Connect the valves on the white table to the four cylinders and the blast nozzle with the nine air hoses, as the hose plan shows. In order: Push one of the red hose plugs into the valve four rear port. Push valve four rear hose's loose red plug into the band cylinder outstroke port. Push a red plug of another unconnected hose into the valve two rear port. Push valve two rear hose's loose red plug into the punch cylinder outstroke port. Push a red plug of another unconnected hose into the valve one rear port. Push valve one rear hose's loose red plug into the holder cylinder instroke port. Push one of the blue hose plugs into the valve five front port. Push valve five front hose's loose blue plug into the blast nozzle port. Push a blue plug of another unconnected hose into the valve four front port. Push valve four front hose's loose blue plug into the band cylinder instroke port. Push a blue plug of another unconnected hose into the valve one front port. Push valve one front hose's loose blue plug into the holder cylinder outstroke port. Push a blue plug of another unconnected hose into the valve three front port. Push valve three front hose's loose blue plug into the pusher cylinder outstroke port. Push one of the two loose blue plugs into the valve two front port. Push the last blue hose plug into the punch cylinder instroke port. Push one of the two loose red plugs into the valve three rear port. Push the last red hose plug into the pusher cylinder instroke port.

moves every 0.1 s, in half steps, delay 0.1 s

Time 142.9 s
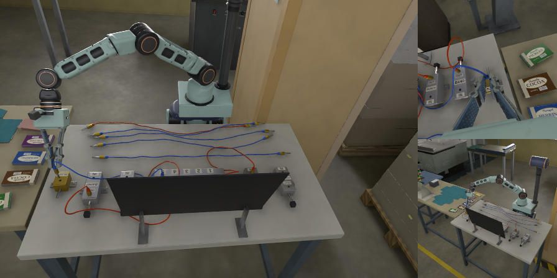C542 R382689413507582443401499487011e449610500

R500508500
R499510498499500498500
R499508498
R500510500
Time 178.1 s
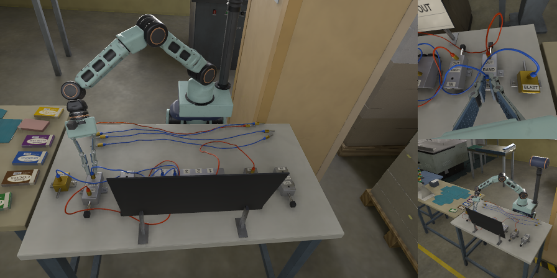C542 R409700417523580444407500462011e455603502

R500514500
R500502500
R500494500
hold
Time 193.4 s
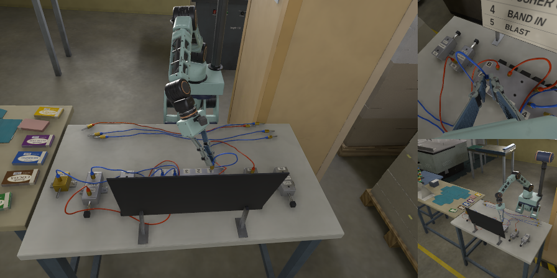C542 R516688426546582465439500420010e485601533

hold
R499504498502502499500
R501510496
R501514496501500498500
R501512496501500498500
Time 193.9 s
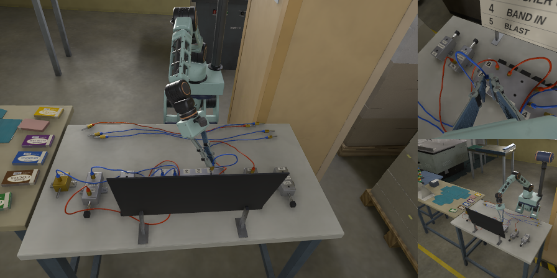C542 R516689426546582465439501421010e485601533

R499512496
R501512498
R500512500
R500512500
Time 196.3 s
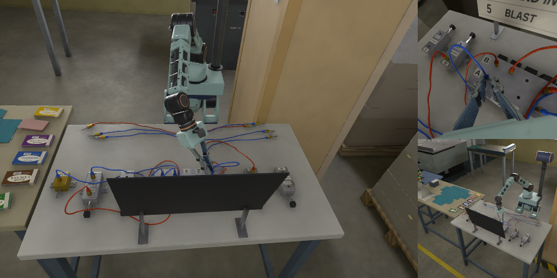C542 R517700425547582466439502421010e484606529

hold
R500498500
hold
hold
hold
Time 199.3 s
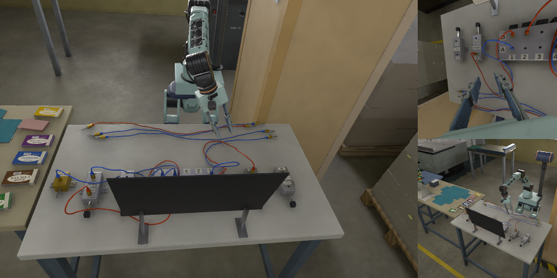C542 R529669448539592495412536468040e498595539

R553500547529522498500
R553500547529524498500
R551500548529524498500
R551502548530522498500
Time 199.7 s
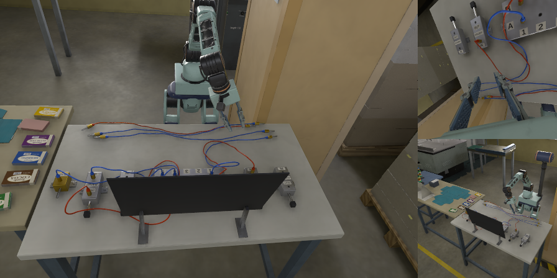C542 R541669458540591508409541492040e503595540

R553500547530522498500
R553500547529522498500
R553500547529522498500
R553500547529524500500
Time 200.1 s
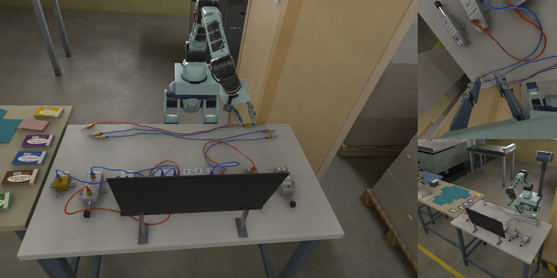C542 R552669468544588520410541517040e506594540

R552500545529524500500
R552502545529522498518
R546510543529522498500
R542522538529522498500
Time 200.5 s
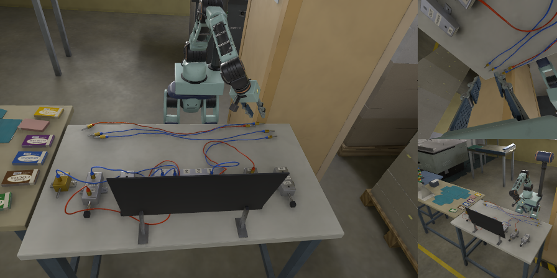C542 R564669478549582530416535541040e509594541

R535538529529524498500
R527552523529524498500
R524558520529522498500
R522560519529522498500
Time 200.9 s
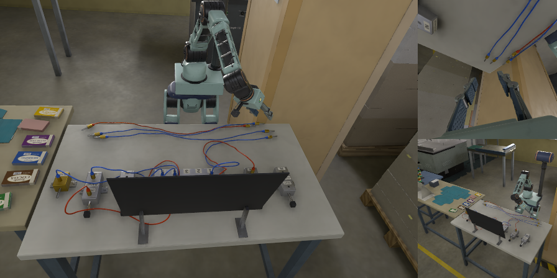C542 R572677485556574537426525562058e511596539

R522564519529524498500
R519564515529524498500e509526474
R513560511525522499500
R510556507520518498500
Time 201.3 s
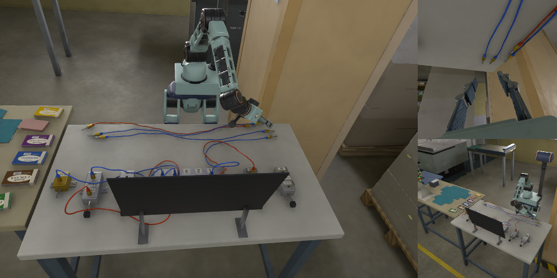C542 R577691489564564542438510578058e512601534

R505546505516514499500
R502534501513510501500
R500516500
R500504500502502499500
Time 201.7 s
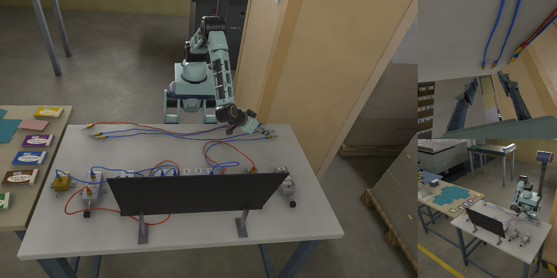C542 R578701491569558543447500585058e513607529

hold
hold
R507506504498508501464
R517514510498518501500
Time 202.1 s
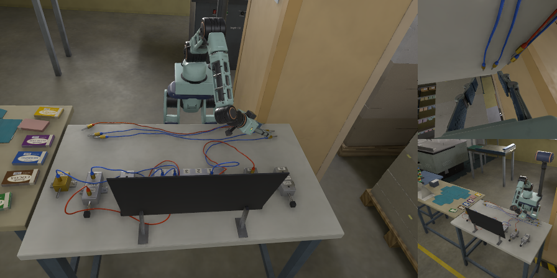C542 R578701491570558543448499585058e513607528

R525518516500528500500
R525524516500530500500
R518532513500524500500
R512536507500516500500
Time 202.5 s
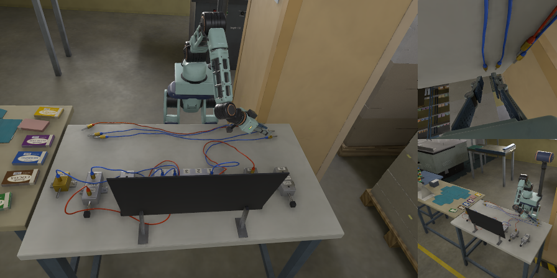C542 R583706493576558529464500593021e512603532

R505534503
R501528502
R500520500
R500516500
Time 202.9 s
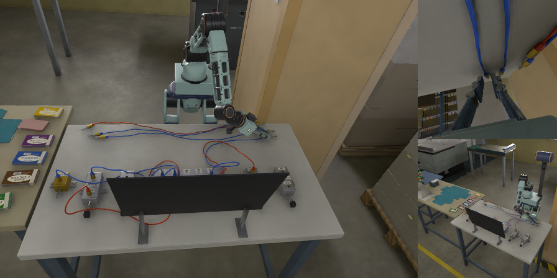C542 R585713495578558524471500596022e513604531

hold
R500506500
hold
R500506500499500502490
R500506500499500502490
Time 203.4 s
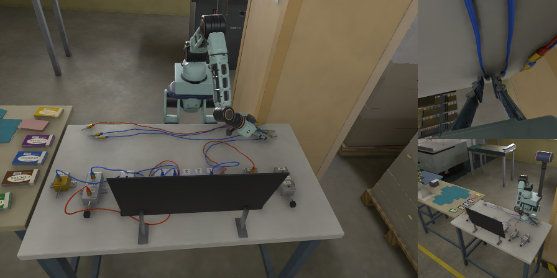C542 R585714495578557524471500596022e513605530

R500506500501500502490
R501506496500502500486
hold
hold
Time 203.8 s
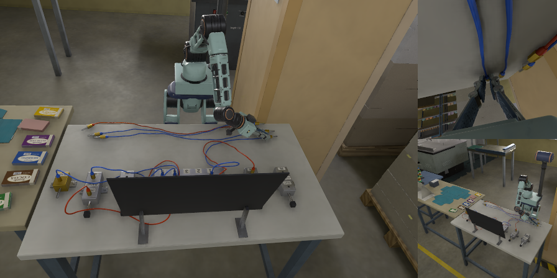C542 R585714495578558524471500596012e513605530

R499504496499500502500
hold
R499494496499500502500
R499476496495498505500
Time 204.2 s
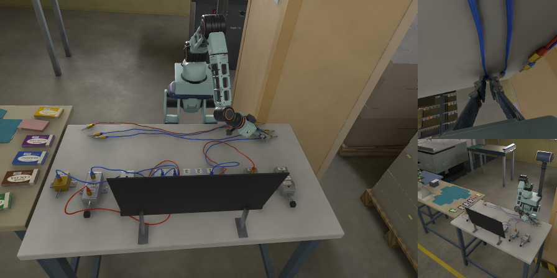C542 R585714495578558524471500596011e513605530

R498452494492494509500
R497434488487492514500
R496426478485490519500
R492424471481488522500
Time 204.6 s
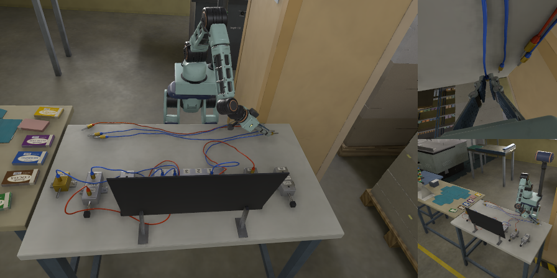C542 R584705493573564523468504595011e514598537

R490422465479486523500
R492424463477486523500
R492424463478486525500
R492424463478486525500
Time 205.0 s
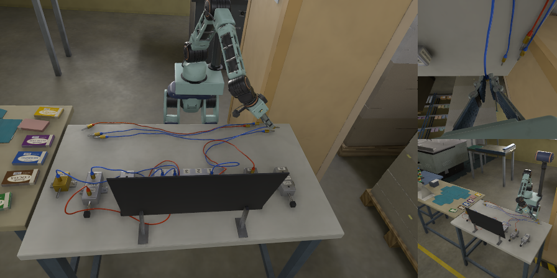C542 R582688486559579518457511590011e516592547

R490424463477486523500
R490426463477486523500
R490426459478486525500
R490434457478486525500
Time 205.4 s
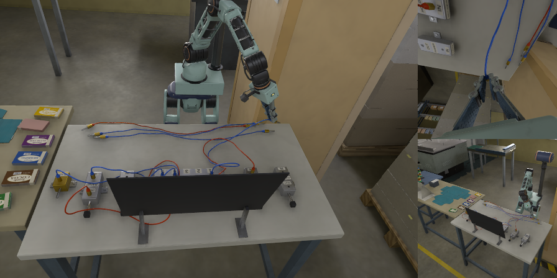C542 R580671477541591509445517582011e519590551

R487450448477486523500
R483472434479486523500
R482488422478486525500
R482498416478486525500
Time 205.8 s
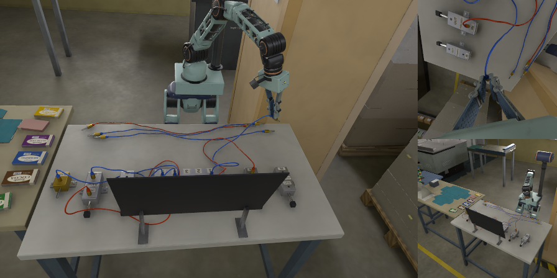C542 R577660466524597497434518573011e525594548

R480500416477486523500
R476504417477486523500
R472506425476486524500
R469510434476486524500
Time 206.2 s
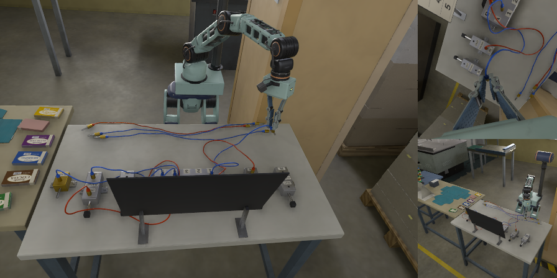C542 R572659448506598484423515562011e531605538

R468512440476486524500
R467512437476486526500
R475520434476486526500
R485532432476486524500
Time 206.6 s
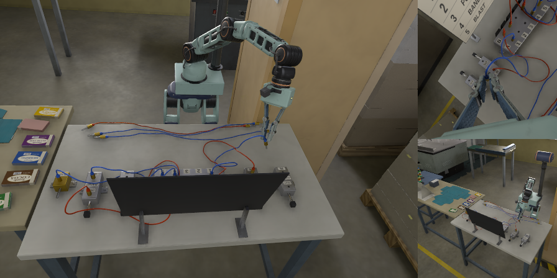C542 R565662434491594467415510551011e535610536

R498552436479488521500
R509570443482490518500
R513580457485492515500
R510580476490494509500
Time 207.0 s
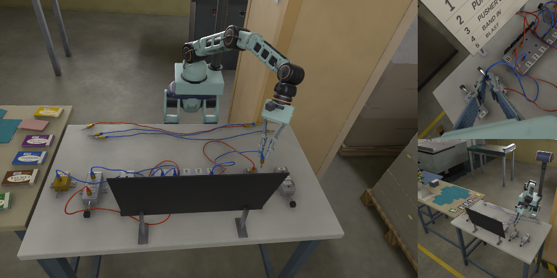C542 R564672420480585452409502542011e540617533

R504568493493496506500
R502554499495496504500
R501534502
R501514502500500500500
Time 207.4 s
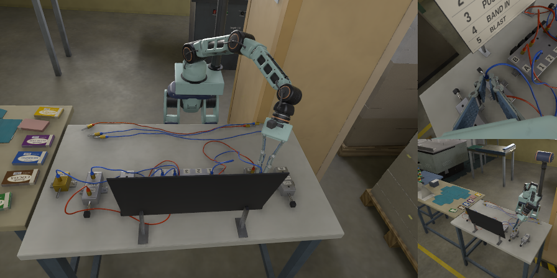C542 R565687417477581446408499539011e544621534

hold
hold
hold
hold
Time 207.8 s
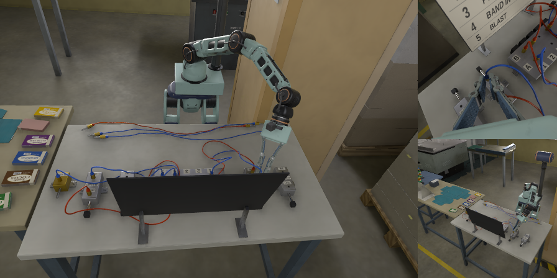C542 R565689417477581446408499538011e545621534

hold
hold
hold
hold
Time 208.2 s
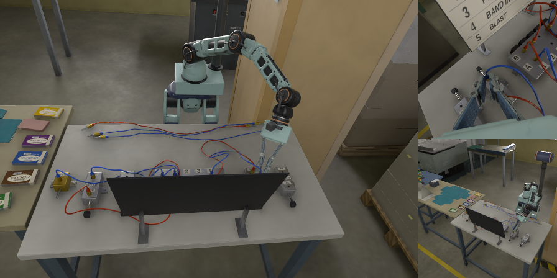C542 R565689417477581446408499539011e545621534

hold
R499502498501500504500
R501506496502500508500
R500510494503500510500
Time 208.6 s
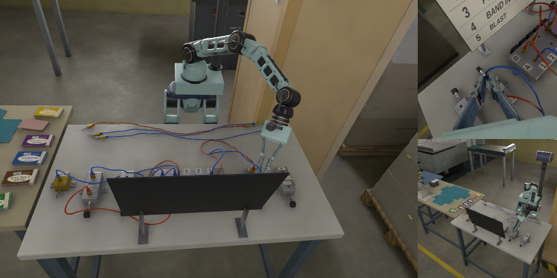C542 R565689417476581447408498538011e545622533

R500510494503500510500
R499510496
R499510498499500502500
R498510501
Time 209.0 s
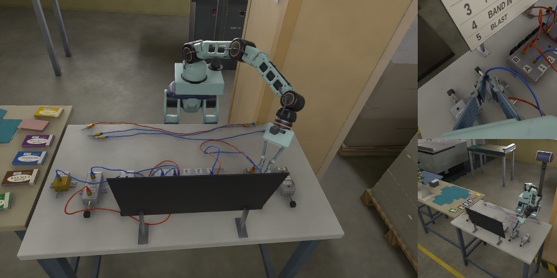C542 R565691416471581448408492538011e546628531

R500512500
R502516499
R500522500
R500524500
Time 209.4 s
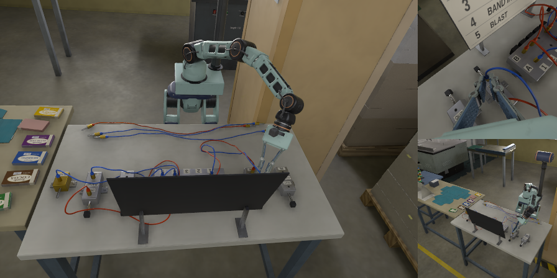C542 R565694416471580448408492539011e547628531

R500530500
R500538500
R500542500
R501548502
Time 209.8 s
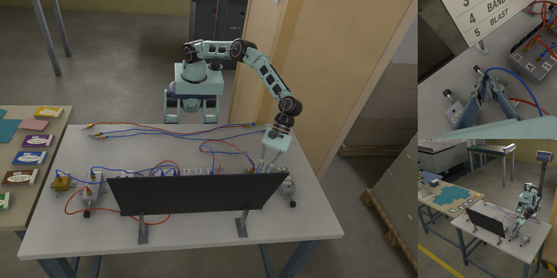C542 R565696415471579446408492538011e548629531

R501556502
R501566502
R499574502
R500576500
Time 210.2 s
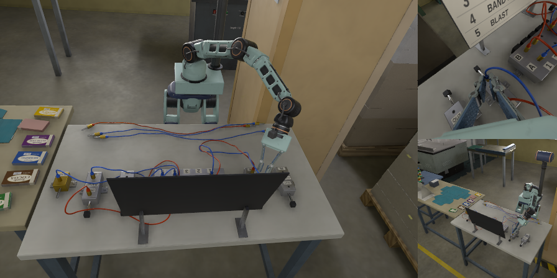C542 R565697416471577444408493539011e549629532

R500568500
R500564500512500499500
R500560500
R500540500
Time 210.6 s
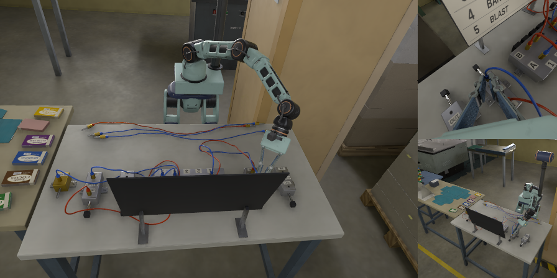C542 R565700416470577444408493539011e549630532

R500520500
R500506500
R500496500
R501494502
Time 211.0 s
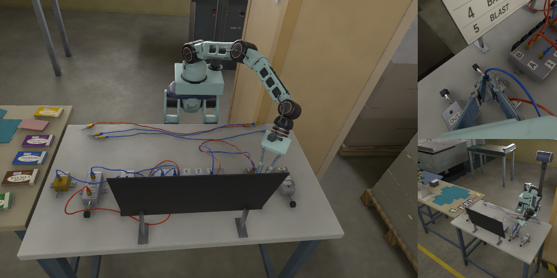C542 R565700416471579447408492539011e548630531

hold
R501494502
hold
R501498502
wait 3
R500500500
hold
hold
